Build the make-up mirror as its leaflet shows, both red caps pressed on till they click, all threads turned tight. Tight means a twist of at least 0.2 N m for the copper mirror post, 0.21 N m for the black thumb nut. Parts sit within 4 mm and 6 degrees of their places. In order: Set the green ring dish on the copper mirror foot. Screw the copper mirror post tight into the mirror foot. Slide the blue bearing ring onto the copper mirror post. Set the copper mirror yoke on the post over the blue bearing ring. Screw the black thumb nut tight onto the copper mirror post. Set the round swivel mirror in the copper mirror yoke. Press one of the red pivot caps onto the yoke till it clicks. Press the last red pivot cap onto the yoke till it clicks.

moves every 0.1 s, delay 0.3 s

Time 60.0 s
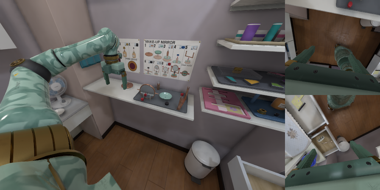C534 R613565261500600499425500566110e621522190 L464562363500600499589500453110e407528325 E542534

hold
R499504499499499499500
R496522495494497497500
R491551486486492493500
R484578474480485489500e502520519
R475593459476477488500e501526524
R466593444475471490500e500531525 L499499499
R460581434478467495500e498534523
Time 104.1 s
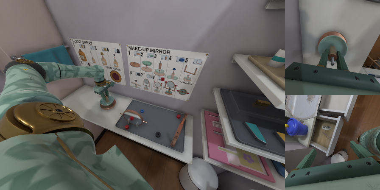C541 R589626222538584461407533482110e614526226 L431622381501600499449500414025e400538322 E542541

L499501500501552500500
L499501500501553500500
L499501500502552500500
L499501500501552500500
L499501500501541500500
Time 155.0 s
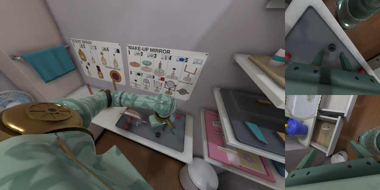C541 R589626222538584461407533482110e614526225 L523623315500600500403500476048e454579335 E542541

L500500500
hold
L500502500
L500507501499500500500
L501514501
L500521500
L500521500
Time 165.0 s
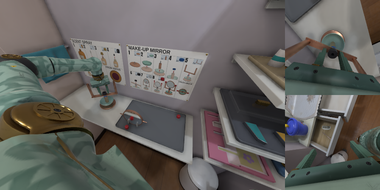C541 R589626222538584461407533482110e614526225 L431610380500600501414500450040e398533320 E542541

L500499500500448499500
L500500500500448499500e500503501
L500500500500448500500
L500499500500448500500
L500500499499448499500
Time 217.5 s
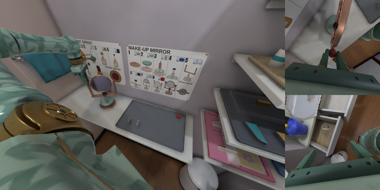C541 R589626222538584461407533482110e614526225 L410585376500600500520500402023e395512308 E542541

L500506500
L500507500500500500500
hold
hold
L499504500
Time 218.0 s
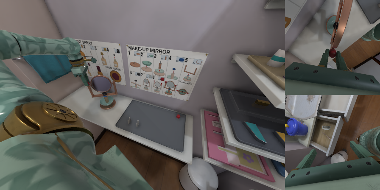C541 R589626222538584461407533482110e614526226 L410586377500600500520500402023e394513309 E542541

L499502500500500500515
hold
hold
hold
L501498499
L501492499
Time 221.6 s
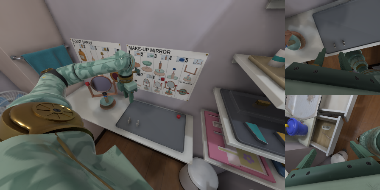C541 R589626221538584461407533482110e614526225 L484593345500600500565500424042e412550331 E542541

L551518498500491499500
L551518500500491499500e550521503
L551518502500490499500e551520499
L551518503500490499500e550517496
L551519503500491499500e550515493
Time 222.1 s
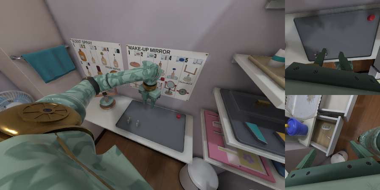C541 R589626222538584461407533482110e614526225 L512603343499600500577501436042e439564340 E542541

L551519503500491499500e549514490
L551518503500491499500e550511486
L550518504501492499500e549508483
L547518504501492499500e546505481
L541518503500492499500
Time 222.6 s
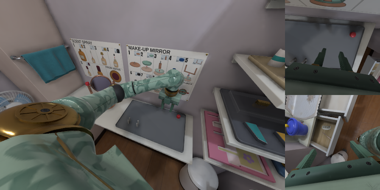C541 R589626221538584461407533482110e614526225 L540612345499600499587500450042e468572338 E542541

L529516502500495499500
L514515502501497499500
L504512502
L500508502
hold
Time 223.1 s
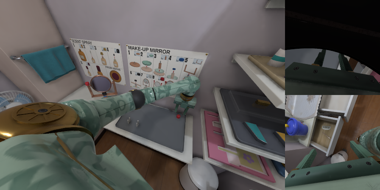C541 R589626222538584461407533482110e614526226 L562622346499600499592501461042e493574327 E542541

L499501500
hold
hold
hold
hold
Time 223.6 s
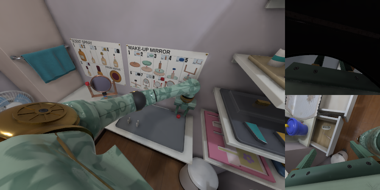C541 R589626222538584461407533482110e614526225 L562624347500600500592500462042e493575327 E542541

L500504502
L501509504
L501515504
L500519503
L500516501
L500510500
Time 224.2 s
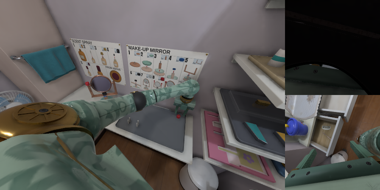C541 R589626222538584461407533482110e614526225 L562626348500600500592500462042e494575326 E542541

L500506500
L500503500
L500501499
L499500499
hold
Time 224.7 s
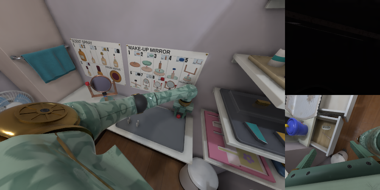C541 R589626222538584461407533482110e614526225 L562634349500600500592500462042e495577325 E542541

L500499500500500500473
hold
hold
L499500500
hold
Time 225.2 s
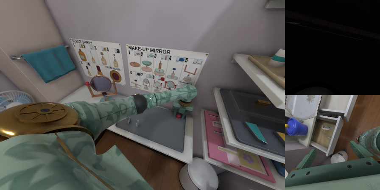C541 R589626222538584461407533482110e614526225 L562634349500600500592500462040e494577324 E542541

hold
L500500499500500500490
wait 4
L499493499
L497486499500501499500
L488480499500504500500
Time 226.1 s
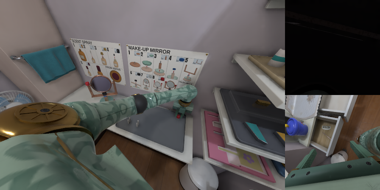C541 R589626222538584461407533482110e614526225 L562634349500600500592500462023e495577324 E542541

L476478497500506500500
L464479494500509500500
L455481492500512501500
L451482491499513501500
L451482491499513501500
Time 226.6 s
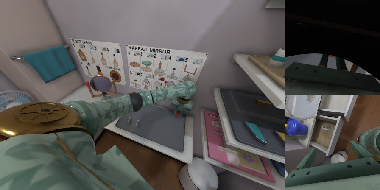C541 R589626222538584461407533482110e614526225 L555625347501600501590499456023e483578330 E542541

L451482492499514501500
L450482492499514501500
L450482493499514501500e453488506
L450482495500514501500e454486503
L450481499500515501500e454483500
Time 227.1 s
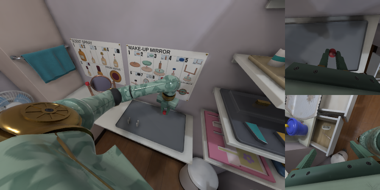C541 R589626222538584461407533482110e614526225 L533616343501600501578499437023e461576336 E542541

L451480504499515501500e454480498
L452479509499515501500e455478495
L453479513500515501500e457477492
L454479518500516501500e460476490
L456480523500516501500
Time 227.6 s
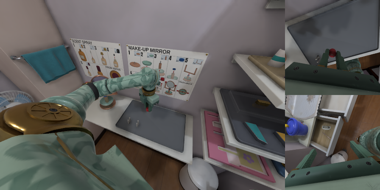C541 R589626222538584461407533482110e614526225 L506606342501600500558500419023e435568337 E542541

L459480528500515501500
L461479531500515501500
L464480533501515500500
L467481535501514500500
L468481537501514501500
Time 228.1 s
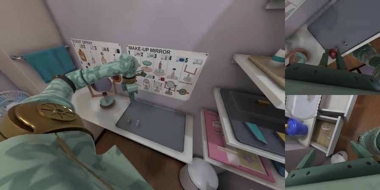C541 R590626222538584461407533482110e614526225 L483595352501600500532499405023e414556332 E542541

L468481538501514501500
L469481538501514500500
L470482537500513500500e508506505
L474485532501511501500
L479490525501509501500
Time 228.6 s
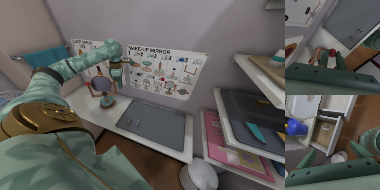C541 R590626222538584461407533482110e614526225 L464585371501600500506500400023e408547329 E542541

L487498516501506501500e504499503
L494505508501503501500e502500502
L498506503e501504500
L499505501e500502500
Le500501500
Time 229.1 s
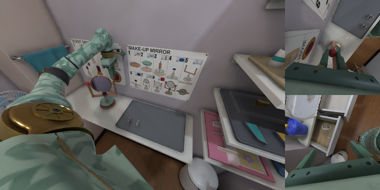C541 R590626222538584461407533482110e614526225 L452579386501600499487499401023e412548331 E542541

hold
hold
hold
L501500498
L501501497
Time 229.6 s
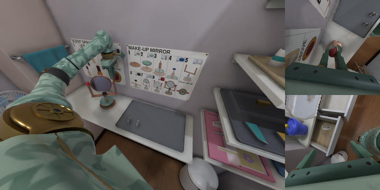C541 R589626222538584461407533482110e614526225 L451581388500600500486500401023e412549331 E542541

L501501496
L501501495
L500502495
L500502495
L500503496
L500504498
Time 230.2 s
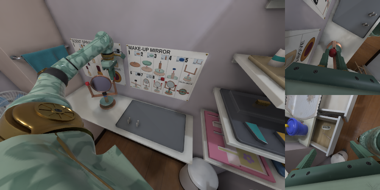C541 R589626222538584461407533482110e614526225 L452581386500600500486500401023e411549331 E542541

L500505499
L500505500
L500504500
L500505499
L500505499
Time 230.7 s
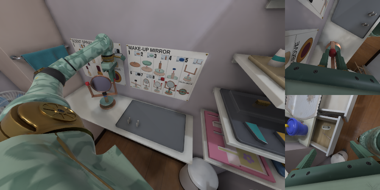C541 R589626222538584461407533482110e614526225 L452584385500600500486500401023e409548329 E542541

L500505499
L500507500
L501509500
L501509499
L500500500
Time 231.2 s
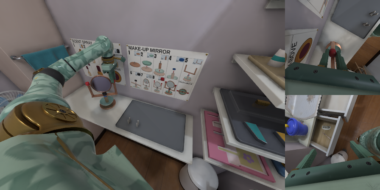C541 R589626222538584461407533482110e614526226 L451585385500600501486501401023e408548329 E542541

hold
hold
hold
hold
hold
